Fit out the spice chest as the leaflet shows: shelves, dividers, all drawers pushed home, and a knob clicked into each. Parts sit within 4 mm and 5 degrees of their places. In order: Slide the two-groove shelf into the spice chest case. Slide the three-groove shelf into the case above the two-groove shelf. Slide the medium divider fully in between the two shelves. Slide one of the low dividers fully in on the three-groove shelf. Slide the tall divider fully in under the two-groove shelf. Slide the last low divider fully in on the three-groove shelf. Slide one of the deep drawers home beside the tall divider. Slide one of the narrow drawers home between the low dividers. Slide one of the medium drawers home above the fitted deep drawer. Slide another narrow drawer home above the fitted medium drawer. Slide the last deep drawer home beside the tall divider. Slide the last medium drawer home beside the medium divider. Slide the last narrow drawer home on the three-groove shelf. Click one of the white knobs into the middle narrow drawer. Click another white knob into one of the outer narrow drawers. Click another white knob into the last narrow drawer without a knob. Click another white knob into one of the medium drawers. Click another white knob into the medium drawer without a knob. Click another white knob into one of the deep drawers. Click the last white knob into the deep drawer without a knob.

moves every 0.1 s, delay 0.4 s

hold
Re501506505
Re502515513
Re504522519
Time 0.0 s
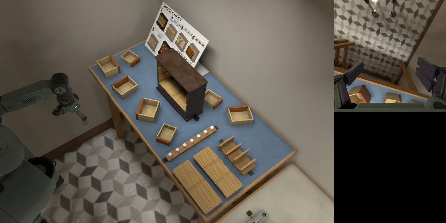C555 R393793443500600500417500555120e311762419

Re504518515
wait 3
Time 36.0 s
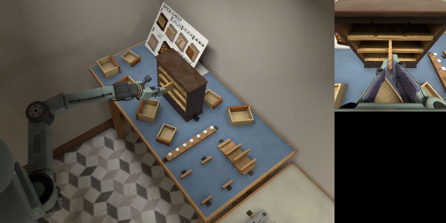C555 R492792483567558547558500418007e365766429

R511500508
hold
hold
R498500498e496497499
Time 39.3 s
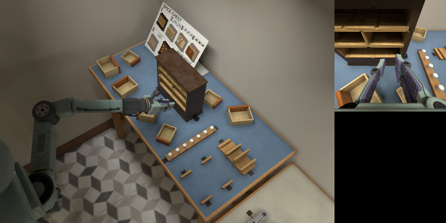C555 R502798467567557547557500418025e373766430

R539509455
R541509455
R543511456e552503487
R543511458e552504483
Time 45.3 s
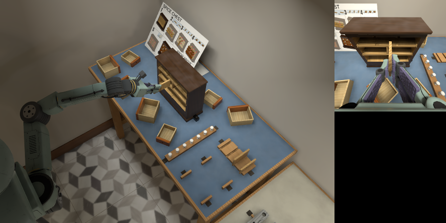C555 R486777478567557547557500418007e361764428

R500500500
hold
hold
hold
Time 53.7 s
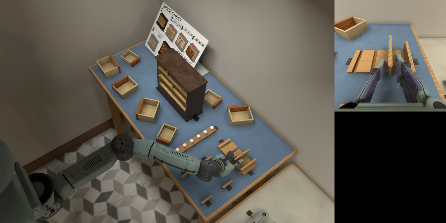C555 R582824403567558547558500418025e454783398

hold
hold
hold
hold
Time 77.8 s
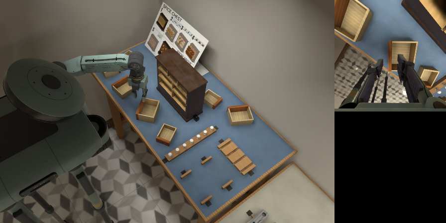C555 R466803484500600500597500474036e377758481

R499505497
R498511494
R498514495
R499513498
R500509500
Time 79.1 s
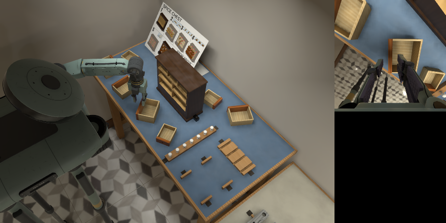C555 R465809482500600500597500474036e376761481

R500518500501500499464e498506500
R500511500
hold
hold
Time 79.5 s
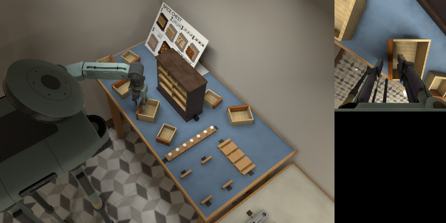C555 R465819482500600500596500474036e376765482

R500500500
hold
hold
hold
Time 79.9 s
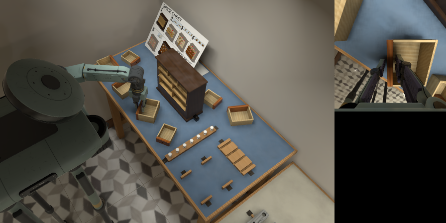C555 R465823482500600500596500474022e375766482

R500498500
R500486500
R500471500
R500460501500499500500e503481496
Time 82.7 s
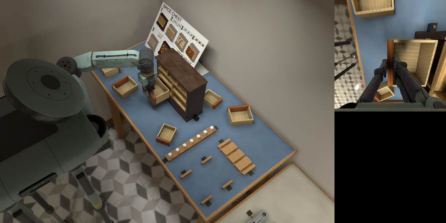C555 R478805492500600500582500557013e388755485

R508500506
R507500505
R505499503
hold
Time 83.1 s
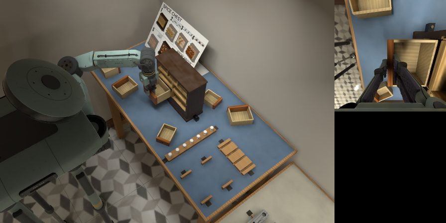C555 R479805493500600501582500557013e390755486

hold
hold
R505500504
R511500508
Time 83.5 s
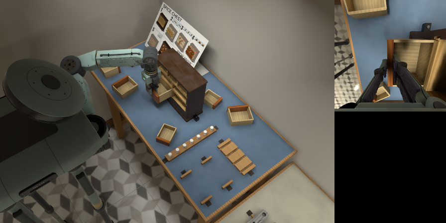C555 R482805495500600501582500557013e393755487

R514500510
R512500508500499500510e512497503
R507500505500499500509
R503500502
hold
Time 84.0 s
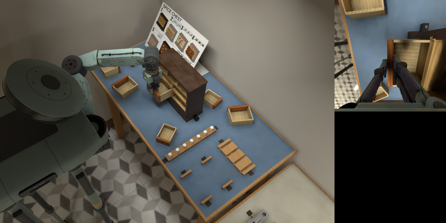C555 R484805496500600501582500557013e395755488

hold
hold
R500497500
R499484500
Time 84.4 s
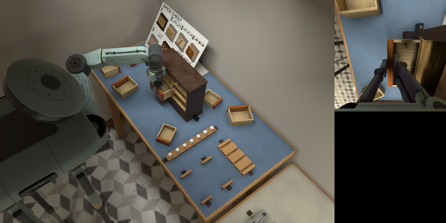C555 R488805499499600500581500558013e399755489

R498472499501500499500
R492477494505500493500e480493490
R486492490509500488500e460501485
R479503487511500485500e447512481
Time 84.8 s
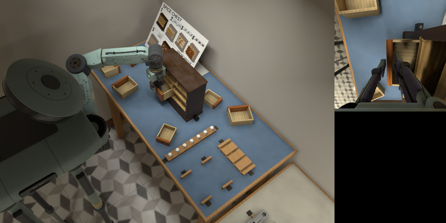C555 R488805499500600500581500558022e399755489

R479511486510500485500e446520480
R485525490511500485500
R496533497510500486500
R513526508506501490500
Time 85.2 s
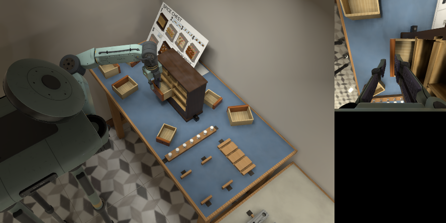C555 R484797496509599508581488558022e390753485

R525512517503501495500e514508512
R532503522e528497518
R531500522e530495517
R523500517e523497512
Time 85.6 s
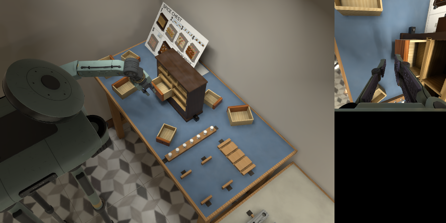C555 R478804492528594522576465554022e371764479

R513500510
R506499505
R505499504
R504500503
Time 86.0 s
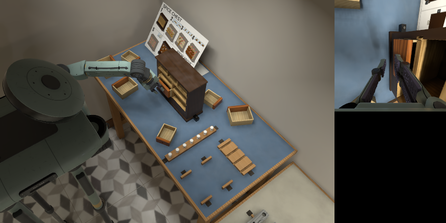C555 R490809501534591525574458552022e380765485

hold
hold
hold
R493499495497500504500
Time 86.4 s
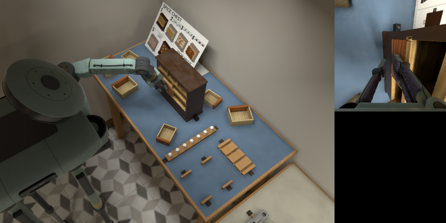C555 R494809503534591525574458552020e384765487

R485497489494500509500
R475494482490500514500e504483497
R469492476487499518514e506478496
R470492465486497519500e510478497
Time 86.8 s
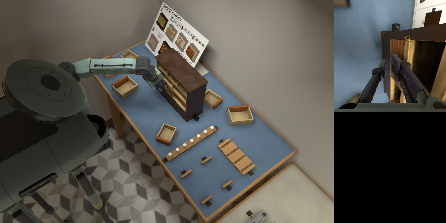C555 R495808504534591525574457552019e384765487

R477494455487494517500e513479498
R494498446491489511500e518485502
R511502440495485505500e525494508
R519505437498484501500e532499511
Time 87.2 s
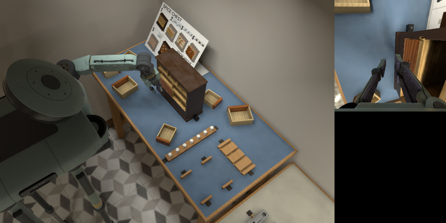C555 R487807498520597515579475556022e385759486

R521506437499484500500e538500512
R521505438499483500500e546504514
R521505438499483500500e551502511
R520506441499484500500e554502508
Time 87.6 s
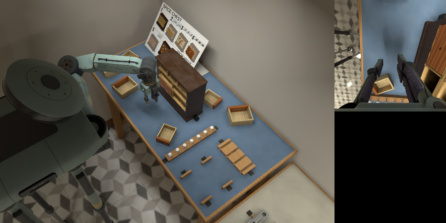C555 R482805475500600501572499569036e393753486

R517507448499486499500e553508506
R512514464499491499500e540516507
R507521481499495500500e524515505
R503515493e509509503
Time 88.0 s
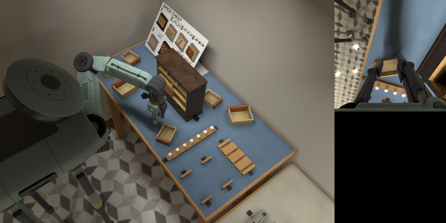C555 R491807449500600501553499584036e411753491

hold
R500500500500500499500
hold
R500501500
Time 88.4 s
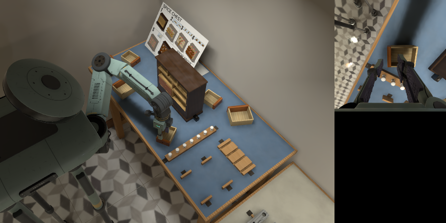C555 R496812434500600501541499591036e429757493

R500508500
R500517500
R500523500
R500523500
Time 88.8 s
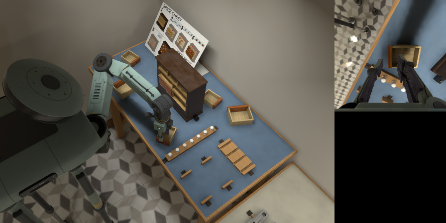C555 R496815433500600500540500592036e429758493

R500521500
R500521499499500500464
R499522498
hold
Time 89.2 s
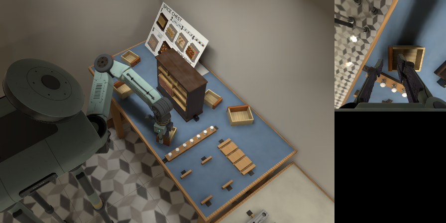C555 R496821433500600500540500592036e430761494

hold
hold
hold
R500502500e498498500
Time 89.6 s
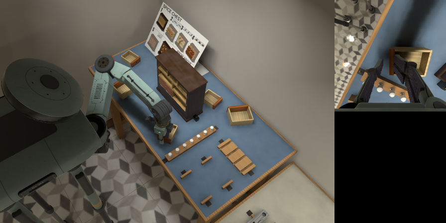C555 R497824434502600503540497592036e431762495

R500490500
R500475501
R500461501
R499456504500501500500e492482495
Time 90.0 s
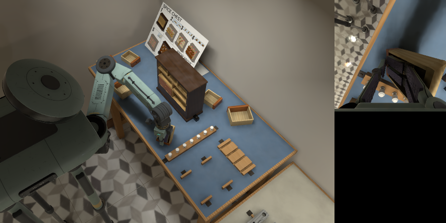C555 R496827433500600501540499592020e431764495

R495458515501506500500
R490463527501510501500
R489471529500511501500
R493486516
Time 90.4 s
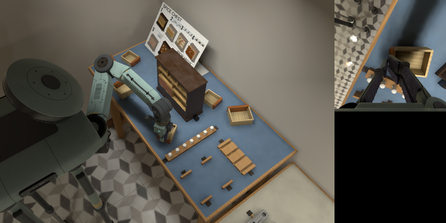C555 R496818433501600500540500592008e429760494

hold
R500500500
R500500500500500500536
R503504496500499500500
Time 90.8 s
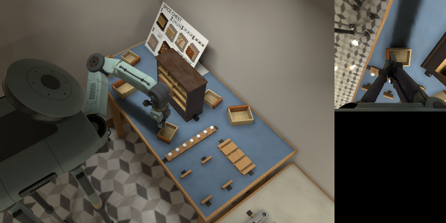C555 R493802442500600500550500587000e421758494

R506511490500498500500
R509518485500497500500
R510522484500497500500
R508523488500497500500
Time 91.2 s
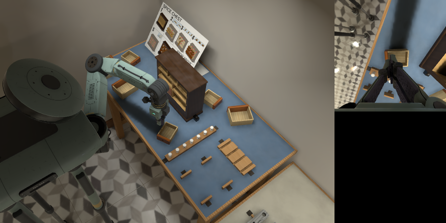C555 R492802443500600500552500586000e420759494

R504522494
R501514498e501503501
R500505499
hold
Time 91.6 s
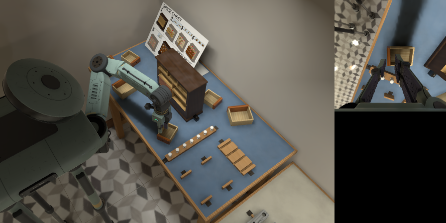C555 R496808437500600500548500588027e426759494

hold
R501509500
R501517500
R500523500
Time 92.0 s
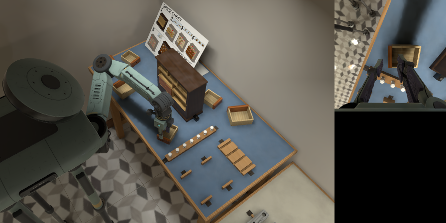C555 R497814436500600500547500588036e428760495

R500523500
R500522500
R500518500e500505501
R499512500
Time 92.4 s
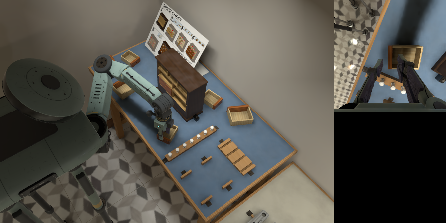C555 R497818436500600500547500588036e429762495

hold
hold
R500499500500500500464
hold
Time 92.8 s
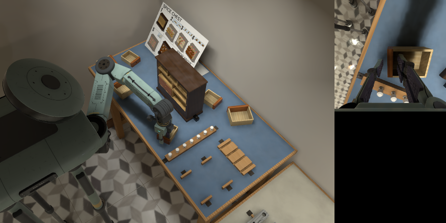C555 R497827436500600500547500588036e429766496

hold
hold
hold
hold
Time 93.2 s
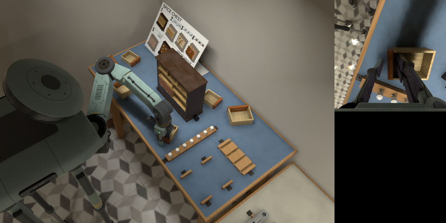C555 R497828436500600500547500588035e429766496

hold
hold
R501498501
R501487501
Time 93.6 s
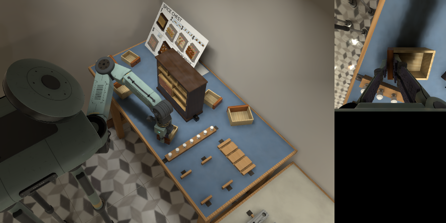C555 R497828436500600500547500588013e429766496

R500474500
R499463500
R498458503500501500500e495482495
R495458513500504501500e486486497
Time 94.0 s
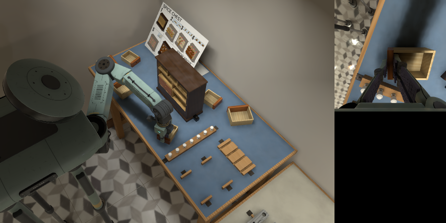C555 R497827436500600500547500588012e429766496

R490461524500508501500e478495499
R485465534500512500500e470502500
R483467540500514500500e462493496
R482467544500515500500e462491493
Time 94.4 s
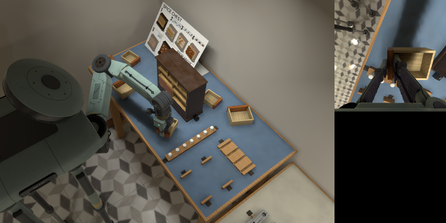C555 R496811437500600500548500588012e428761495

R481467544501515501500e464485489
R482467542501515501500e470488490
R484468540501514500500e474485488
R490475536501511500500e484488491
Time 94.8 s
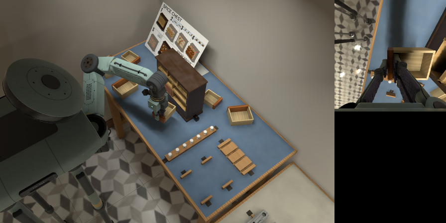C555 R490796452500600499563500578012e415759494

R497482530501508500500e497495497
R507489524501505501500e509499502
R514496518e514498503
R512499510
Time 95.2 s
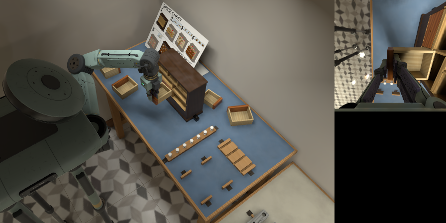C555 R483782470500600499578500563012e401754490

hold
hold
R500500500500500499500
hold
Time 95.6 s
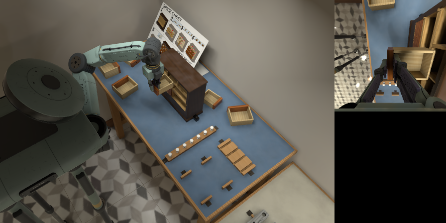C555 R486779479499600500581501558012e403752489

hold
hold
R501500500
R503500501
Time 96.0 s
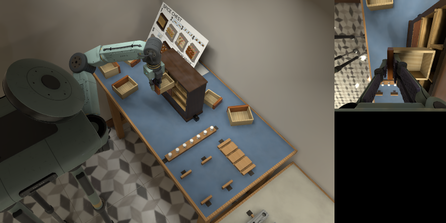C555 R487778479500600500581500558012e404752490

R505500503
R507500505
R508500506
R508500505
R506500504
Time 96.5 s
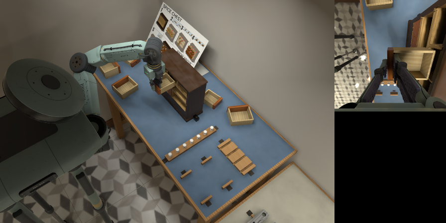C555 R487778479500600500581500558012e404752490

hold
hold
hold
R509500506
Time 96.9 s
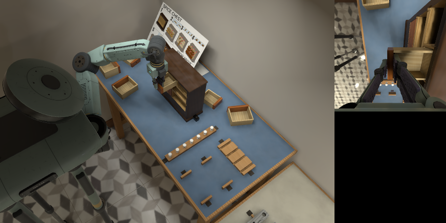C555 R491779482500600500581500558012e408752490

R517500512
R521500515e519496501
R519500514501500500510
R511500508
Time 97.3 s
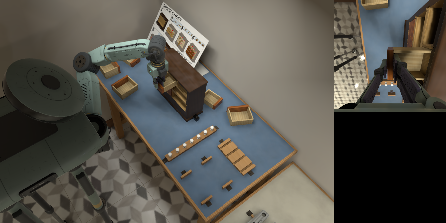C555 R491779482500600500581500558012e408752490

R504500502
hold
R500497500
R500484500
